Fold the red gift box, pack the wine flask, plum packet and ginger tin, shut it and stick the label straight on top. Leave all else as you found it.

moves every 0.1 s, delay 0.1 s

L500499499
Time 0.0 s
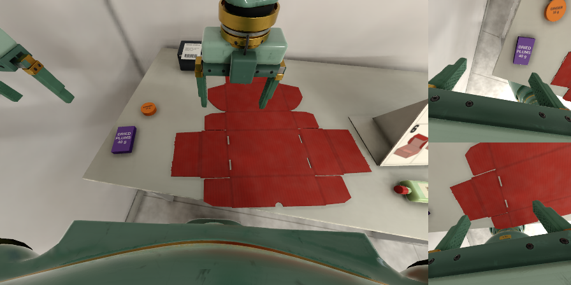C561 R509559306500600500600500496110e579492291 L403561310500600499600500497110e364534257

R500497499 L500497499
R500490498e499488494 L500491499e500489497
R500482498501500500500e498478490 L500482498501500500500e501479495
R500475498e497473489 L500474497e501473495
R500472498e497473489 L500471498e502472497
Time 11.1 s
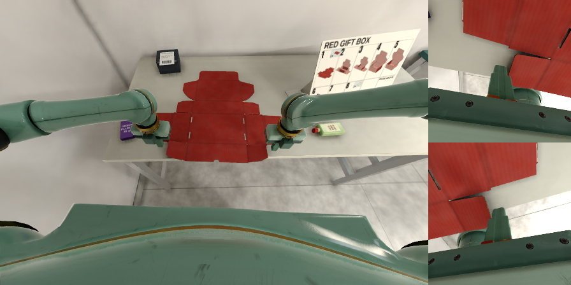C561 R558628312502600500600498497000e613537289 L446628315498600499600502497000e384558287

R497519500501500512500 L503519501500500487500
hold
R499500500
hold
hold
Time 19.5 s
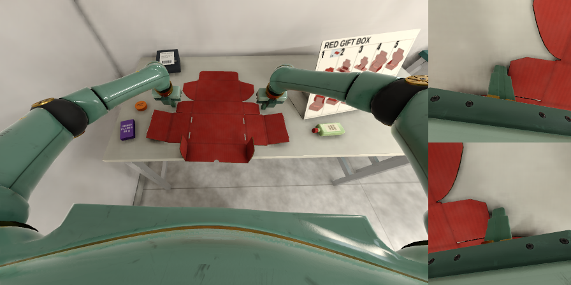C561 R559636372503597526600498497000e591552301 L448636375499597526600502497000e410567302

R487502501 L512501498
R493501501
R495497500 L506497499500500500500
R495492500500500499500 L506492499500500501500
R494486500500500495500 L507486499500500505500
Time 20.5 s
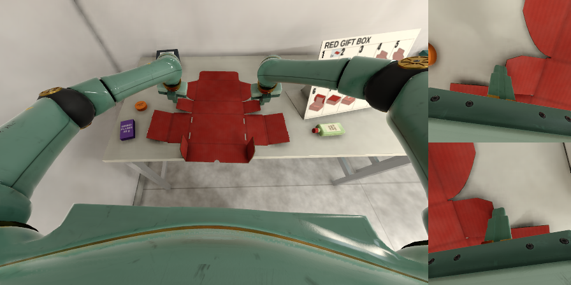C561 R555627372522594525598478497000e583546305 L452627375480594526598522497000e417563306

R488490499499500495500 L512491499500501505500
R493495499500499499500 L508495499500501501500
R506498499500499508500 L495498499499500492500
R518500499501500517500 L483500500499500483500
R522507499501500520500 L478508500500500480500
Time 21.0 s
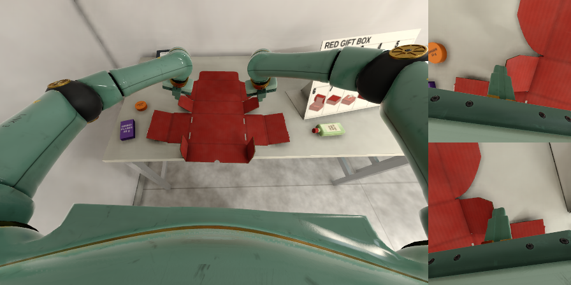C561 R553623372527593525596473497000e580543306 L455622374474593526596527497000e420560307

R518518499501500521500 L481518500500500480500
R508527501501500521500 L491527502500500480500
R500528503501500519500e511522490 L500528504500500481500
R497518502501500512500 L503518502500500488500
R498506501 L502506500500500495500
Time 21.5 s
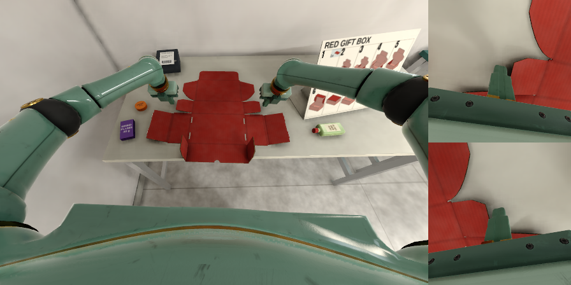C561 R559633372493596526600508497000e595551299 L448632375508596525600492497000e407567300

hold
hold
R494501499500500506500 L507501499500500494500
R489500499500500510500 L513500498500500489500
R489493499500500508500 L513493497500500492500
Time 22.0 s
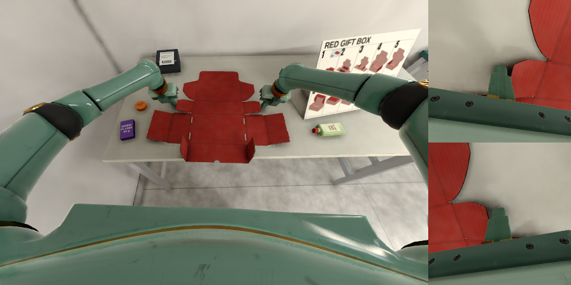C561 R558634372486595526599515497000e596553298 L450634375516595525599485498000e407569299

R489483500 L512483498
R483475500 L518476498
R475473500 L525474498
R467478500 L533478498
R463485500 L537485498
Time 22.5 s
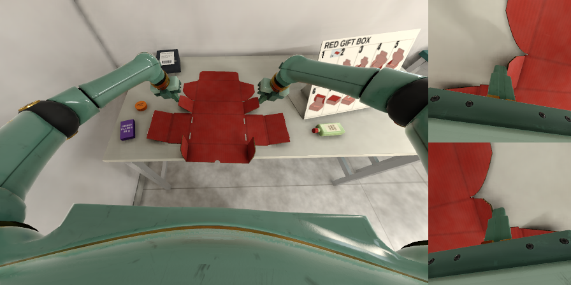C561 R551625373480594527597522497000e596550299 L457625375522594526598478498000e407566300

R461495500 L539495497
R462505499500500499500e474500511 L538505496500501501500
R466515499500500498500e471504510 L533515496500501502500
R472521500500500497500 L527521497500500503500
R480525500500500497500 L520524498500500503500
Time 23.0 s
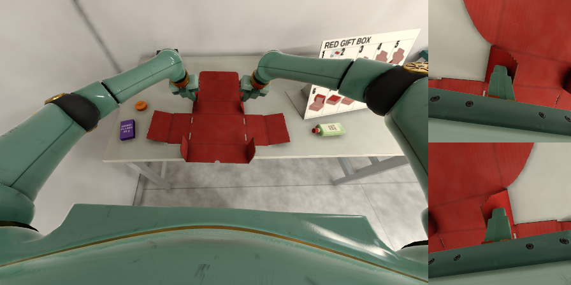C561 R531625373481595526598521497000e584549304 L477625373521594525598479497000e419567305

R488524499500500497500 L513523499500500502500
R495514499 L506515500
R500502499 L500503499500500501500
R507483500501500499500 L492483499500500502500e490489504
R516467500500500497500 L484467500501500503500
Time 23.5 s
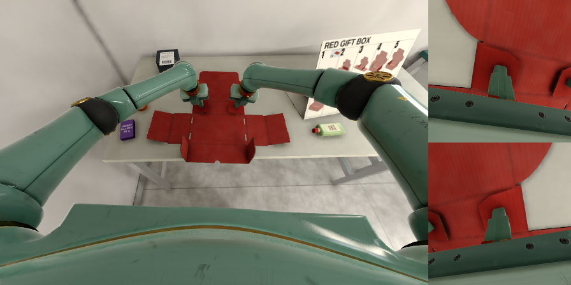C561 R525634372485595526599517497000e576554306 L483634373518595525598482497000e427570305

R527462498500500494500 L473462501501500505500
R535464498500500493500 L465464501500500507500
R536461498499500492500 L465460501500500508500
R530459498499500493500e516470496 L471458500500500507500
R517471498 L482471500499500505500
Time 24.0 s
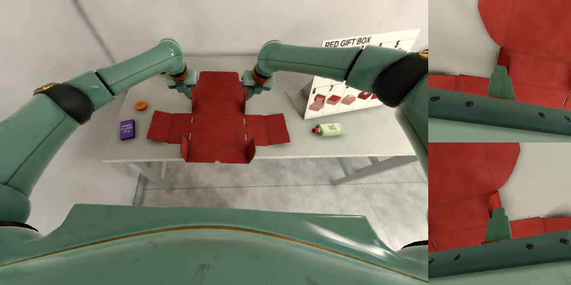C561 R539615372494596526600507497000e587542304 L469615373508596526600492497000e415560306

R507488499500500498500 L493488500
hold
hold
hold
hold
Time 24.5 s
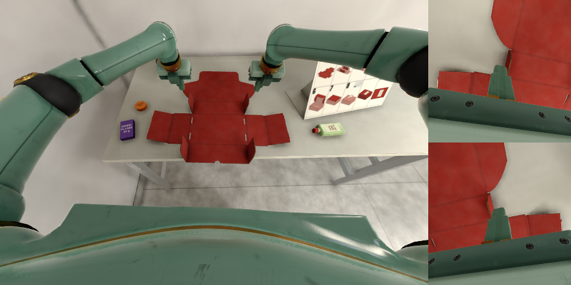C561 R544609372498596526600503497000e589536303 L464608374504597525600497497000e413555307

R500499499 L499499499
R500499499 L499499499
hold
hold
hold
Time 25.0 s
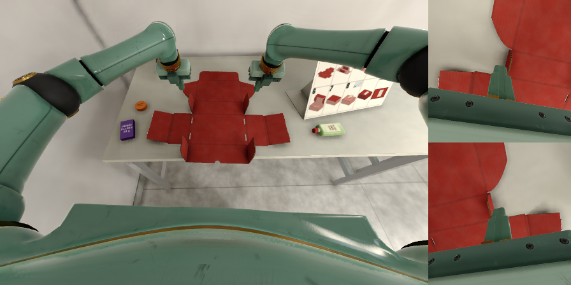C561 R544608372498596526600503497000e590536303 L464608374504597525600497497000e413555307

R498500482498500500500 L516499490501513500540
R496500465496499501500 L531499481502527499540
R495499457496499501500 L539499475503533499540
R495499457496500501500 L538500475502533499540
R494501457495500501500 L538500476502534499540
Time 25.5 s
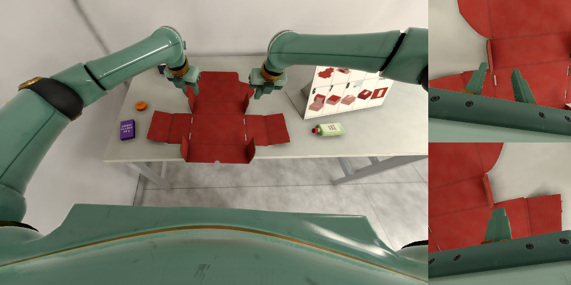C561 R542608359497597522600504497000e595534301 L477608366514596525592496461058e413558306

R495501457495500502500 L538500476502534499527
R495500457495500502500 L538500475502533499500
R494500456495499501500 L538499474502533499500
R494501457495499501500 L537499474502533499500
R494501457495500501500 L537500475502533499500
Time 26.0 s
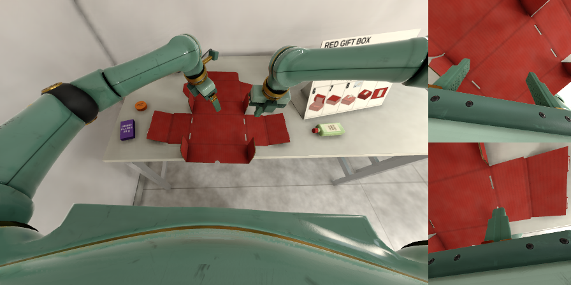C561 R539609336494599515600506498000e603532296 L497608353528595514552497415100e419561307

R495500457495500501500 L537503475502533499500
R495500457495500501500e507494495 L535507475502531499500
R495500457495500501500 L527521480501525499500
R494500457495499501500 L518536487501517499500
R494501457495499501500 L509546494
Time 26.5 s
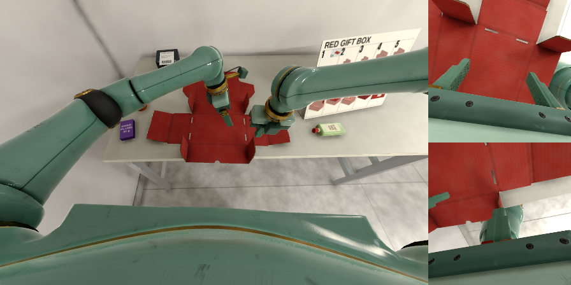C561 R537608316492599508600508497000e606529293 L513612342534594501505499400100e431566307

R495502458496500501500 L503547498501502500500
R495507463496500501500 L499538500
R496515470496500501500 L499525500
R497524483 L499516501
R499530495 L499512500
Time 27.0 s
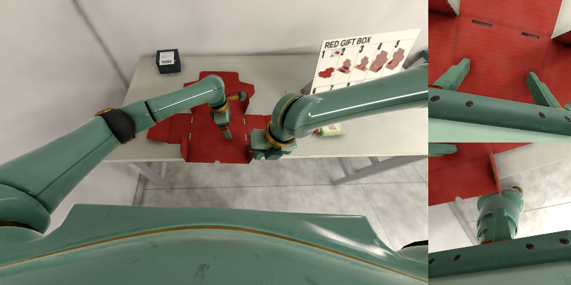C561 R534613296490600500599510497000e607532293 L515633340534594499497500400100e436576302

R500533500 L499509500
R500531501 L499509500
R500519501
L499509500
hold
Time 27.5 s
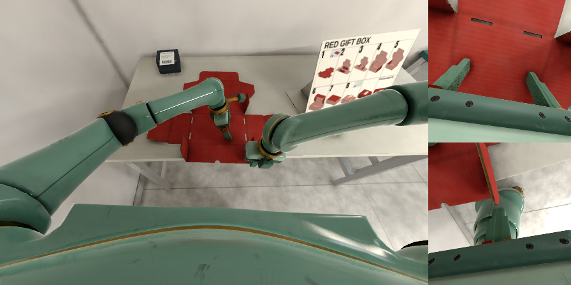C561 R534627295490600500599510497000e605542295 L515635341535594499497500400100e436577302

hold
hold
R500500501
R500501502
R500501503
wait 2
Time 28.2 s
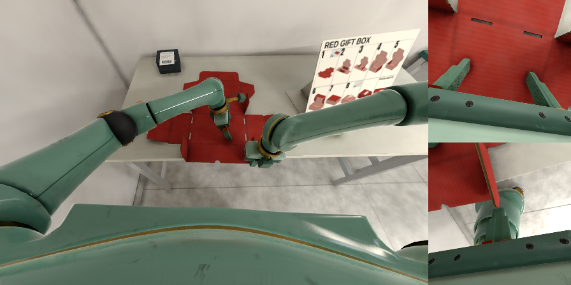C561 R534627296490600500599510497000e605543295 L515635341534594499497500400100e436577302

R501499500
R501499501
R501497507500500501500
R501495513
R501490514
R501485515
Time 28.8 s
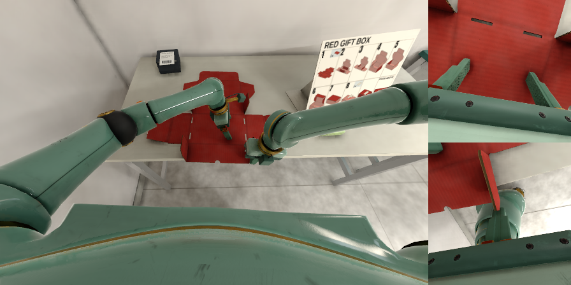C561 R534626298489599500599511497000e606542294 L515635341534594499497500400100e436577302

R501482519
R501483524
R501485528
R501489530
R501493531
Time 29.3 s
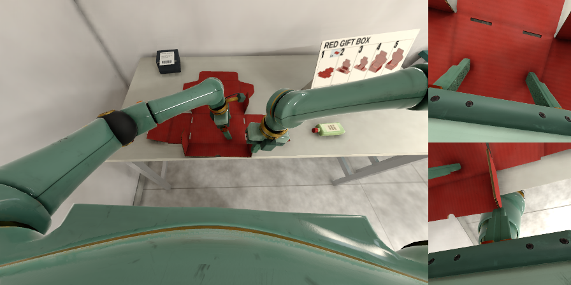C561 R535617307489599499599511497000e606535295 L515635341534594499497500400100e437577302

R501497532
R502501532
R502505531501500500500
R502509530
R501509527
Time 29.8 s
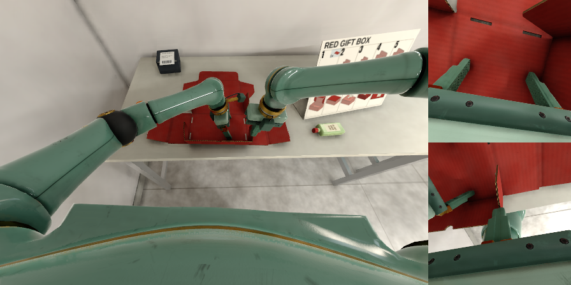C561 R535614322489599500599511497000e603534297 L516635341535594499497500400100e437577302

R501493520
R501477517502500500500
R501478529506500500500
R502490544508501499500
R502499553508501499500
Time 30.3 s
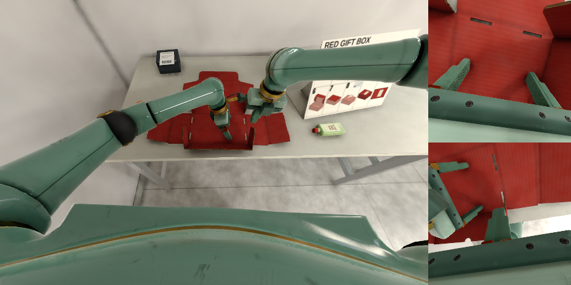C561 R535609335489599504599511498000e601532298 L515635341534594499497500400100e436577302

R501500555509501500500
R501500554510501500500
R502500554510501500500
R502500555510501500500e477507510
R501501555510501500500
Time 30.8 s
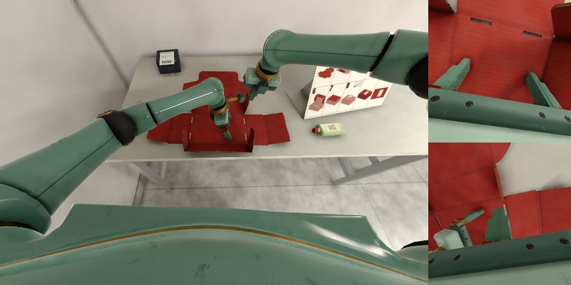C561 R536609362490598519599511498000e591536303 L515635341534594499497500400100e436577302

R501501554510501500500
R502505550509501500500
R502518535507501500500
R500533517
R500541505
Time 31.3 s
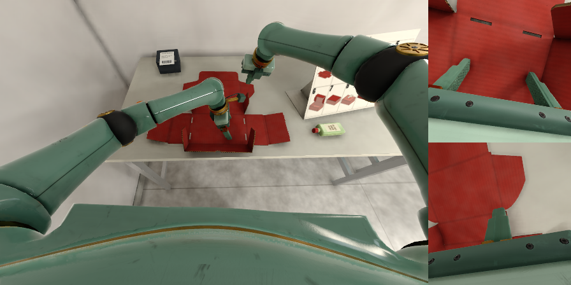C561 R537612387490594532599511498000e576544308 L516635341534594499497500400100e437577302

R500540501502500499500
R500526500
R499510500
hold
hold
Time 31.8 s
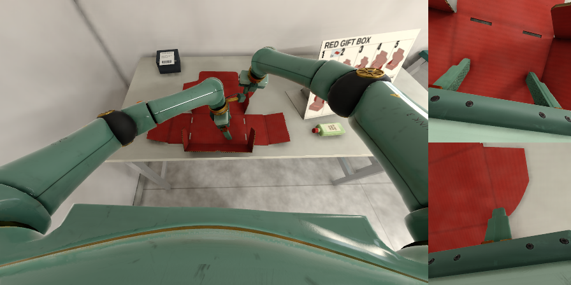C561 R537627388491593534599510498000e571553307 L515635341534594499497500400100e436577302

hold
hold
R500501500
R500502500
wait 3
R501496494
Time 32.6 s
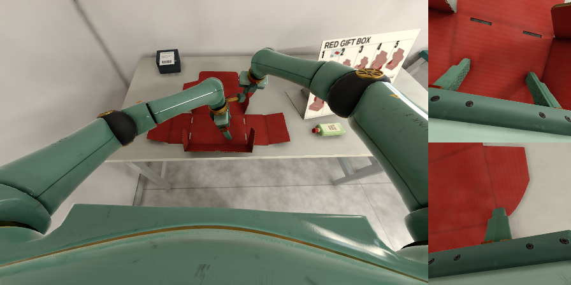C561 R537627388491593535599510498000e571553307 L515635341534594499497500400100e436577302

R501493487e520487499
R501489484
R500486483
R500483481499500501500
R499484476
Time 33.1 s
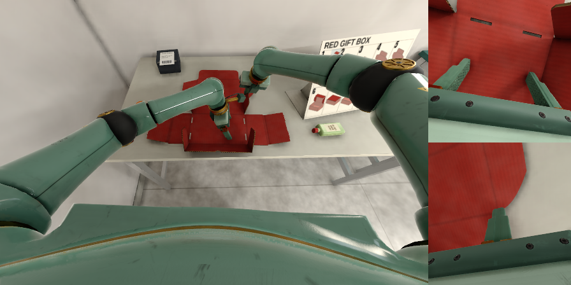C561 R537623383491593535599510498000e580547306 L516635341535594499497500400100e437577302

R499486473
R499489470
R499494468
R499499467
R500504468
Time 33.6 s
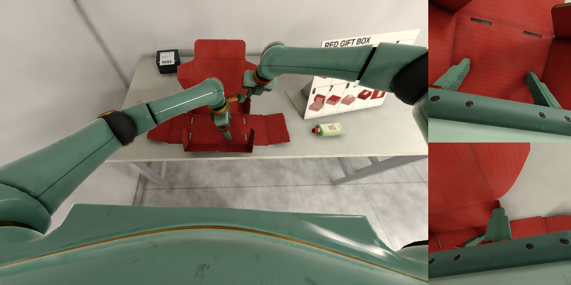C561 R537614370490593536599511497000e592540303 L516635341535594499497500400100e437577302

R500508469
R500513472e508499496
R500517477
R501515486
hold
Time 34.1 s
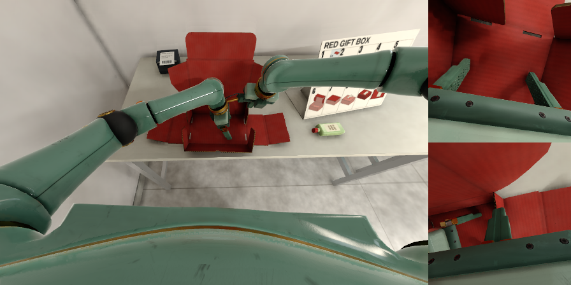C561 R536616355490593535599512498000e598538300 L516635341535594499497500400100e437577302

hold
hold
L494489500500500501480
L488468500
L486451502
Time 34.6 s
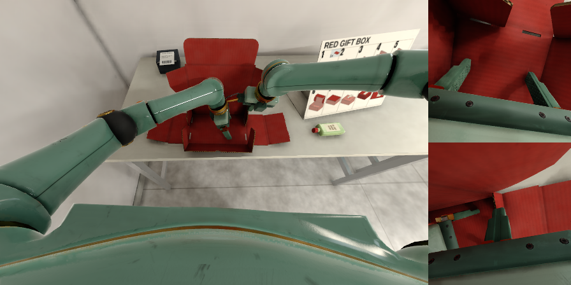C561 R536617353489593534599512498000e599538299 L514634341534594498497499400082e435577303

L485449501
L484450500
L480454498500499502500
L470468489500499506500
L459483480500500511500
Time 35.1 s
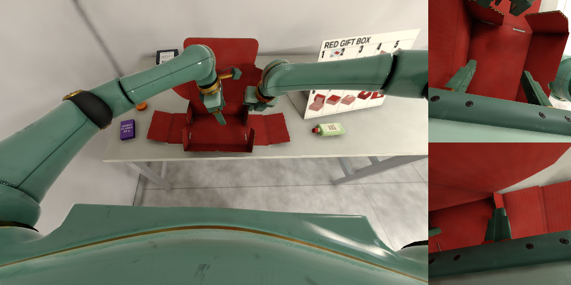C561 R536617353489593534599512498000e599538299 L506608340533594500498501400080e424565307

L453494475499500513500
L451498474499500514500
L451500473499500515500
L453501474499500514500
L462509480499500511500
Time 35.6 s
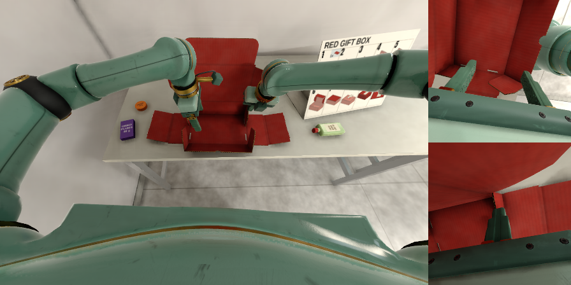C561 R536617353489593534599512498000e599538299 L483604328512599501498501400080e408555305

L473519486499500509500
L486528493
L495530498
L499521500
hold
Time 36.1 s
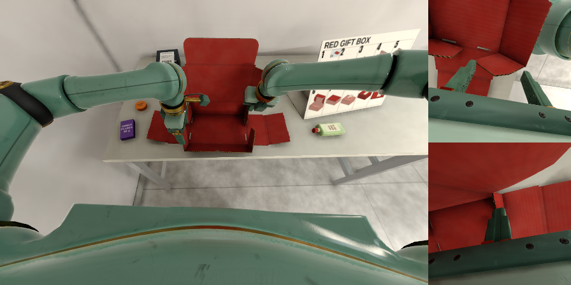C561 R536617353489593534599512498000e599538299 L471614321500600500498500400080e401557301

hold
hold
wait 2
L500501503
L501502503
hold
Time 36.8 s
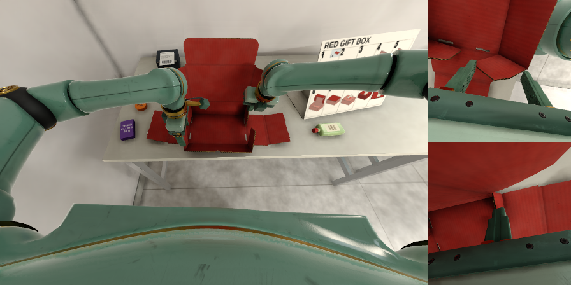C561 R536617353489593534599512498000e599538299 L471616321500600500498500400080e402558301

hold
hold
L499496512
L498493523
L499495528
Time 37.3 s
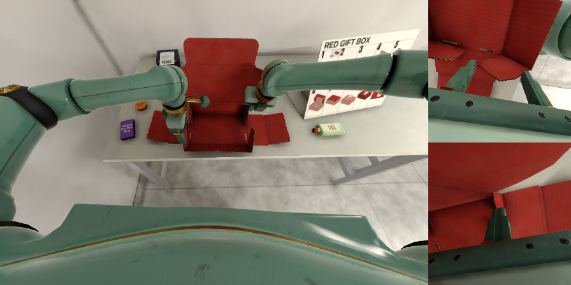C561 R536617353490593534599512498000e599538299 L471615325500600500498500400080e402558301

L501498529501500500500
L501502529
R501506502500500499500 L501507529
L501514525
L500518519
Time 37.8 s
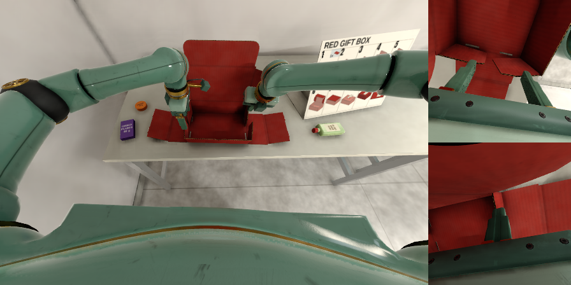C561 R536617353490593535599512498000e599538299 L471614339500600499498499400080e407557304

L500517509
hold
R501505502
hold
R501502502
R502488501
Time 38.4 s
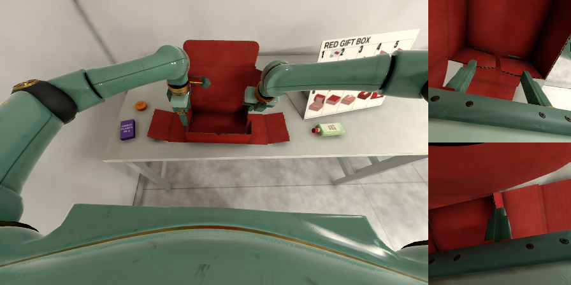C561 R536617353490593534599512498000e599538300 L471616343500600499498499400079e410558305

R507475500499500500500
R522480496498500503500
R537496493496499506500
R546507491495499507500
R548510491495499507500
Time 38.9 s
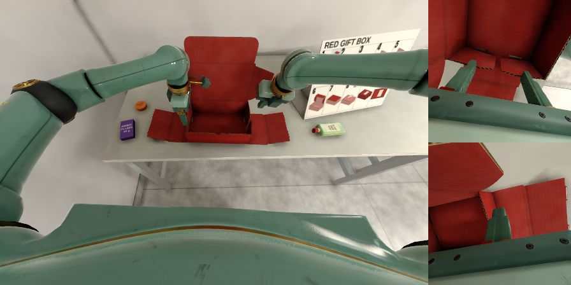C561 R547611351485594530599517498000e607535293 L471616343500600499498499400079e410558305

R548511490495499507500
R547511490495500507500
R547511491496500507500
R546512491496499507500
R538520492496499506500e510508484
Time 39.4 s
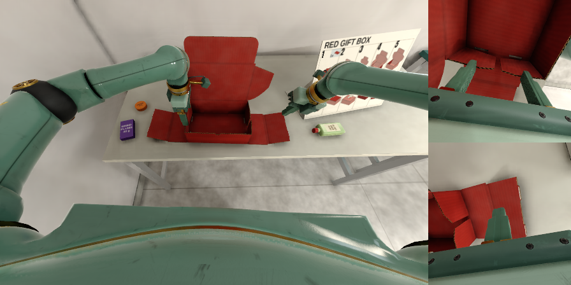C561 R573617346472593522596529497000e623540277 L471616343500600499498499400079e410558305

R528530494497499504500
R515537498498500502500
R505538499
R500524500
R499508500
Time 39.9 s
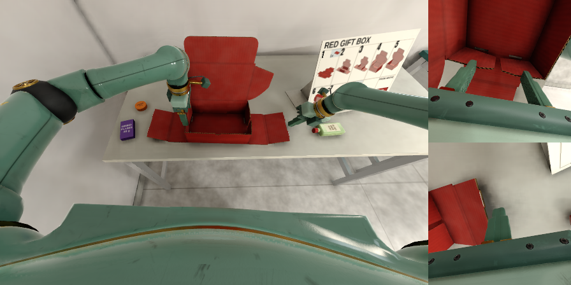C561 R583634343467593518594535496000e624547274 L471616343500600499498499400079e410558305

hold
hold
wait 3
R499499500
hold
hold
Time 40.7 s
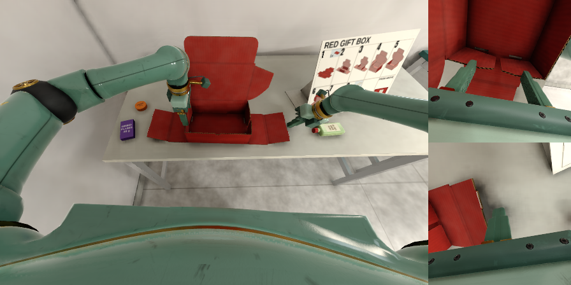C561 R583634343467593518594534496000e624548274 L471616343500600500498500400079e410558305

hold
R491501500 L499512496501500500511
R483499499500500501500
R481488500501499506500 L499512496
R484476501501499512500
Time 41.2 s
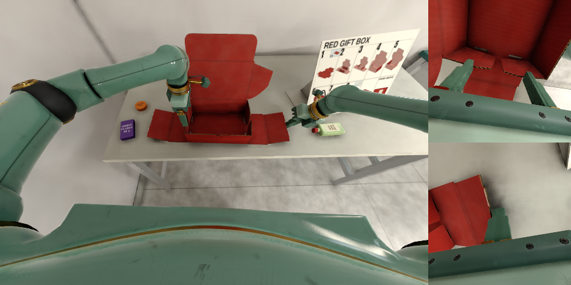C561 R578633343466592518593535496000e623548275 L471615343500600500498500400089e410558305

R481472501501500515500
R477473501500500514500
R474476501500500512500
R473482501500500510500 L499514497
R480500501501500508500e497504504
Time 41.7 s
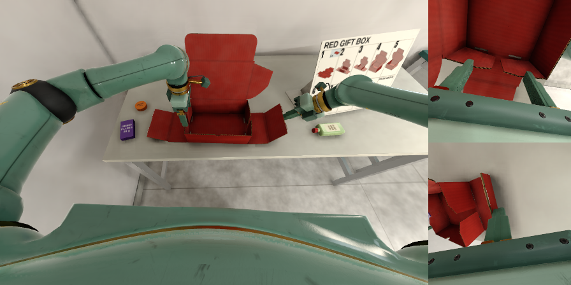C561 R569621344447583519584555497000e625548272 L471615343500600500498500400089e410558305

R488518501500499506500
R493528501500500504500
R493526501500500504500
R491508501500500506500
R488488501501500509500
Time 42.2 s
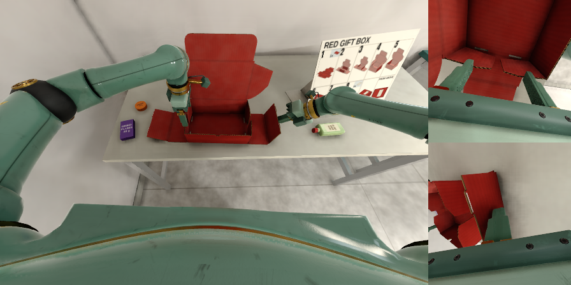C561 R563628344439576520578563497000e622553274 L471615343500600500498500400089e410558305

R485479501501500510500
R484480501500500510500
R489487501500500507500
hold
hold
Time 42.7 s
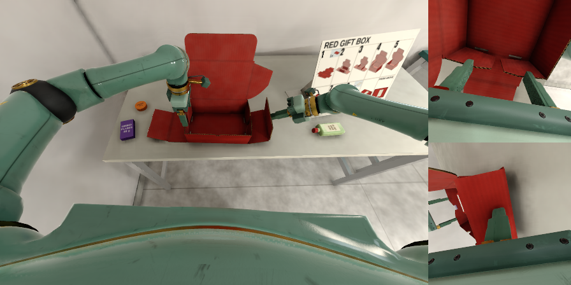C561 R556620344427566520567574497000e623555273 L471615343500600500498500400089e410558305

hold
hold
R499501501500500500540
R499501500500500500540
R499500500500500500540
R499500500500500500516
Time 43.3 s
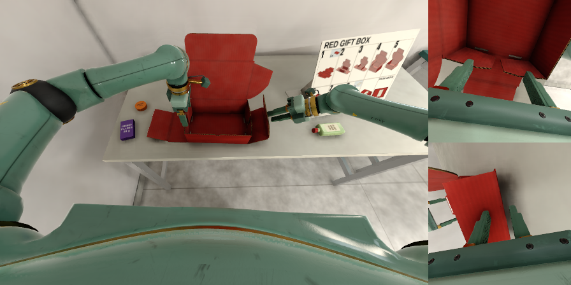C561 R556620344427565520566575498043e623555273 L471615343500600500498500400089e410558305

hold
R499501501
hold
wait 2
R488504500
R477506499500499499500
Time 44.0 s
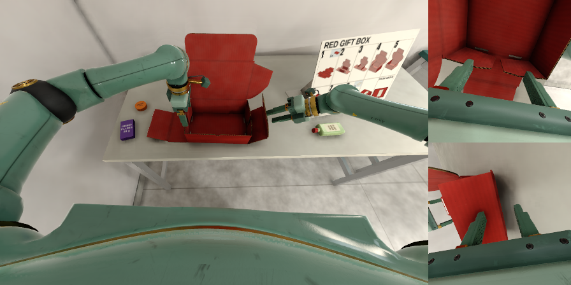C561 R556620344427565520566575498050e623555273 L471615343500600500498500400089e410558305

R470501498500499498500
R468495496499499497500e493490514
R468492495499500494500
R468493496500500491500
R468497498500500489500
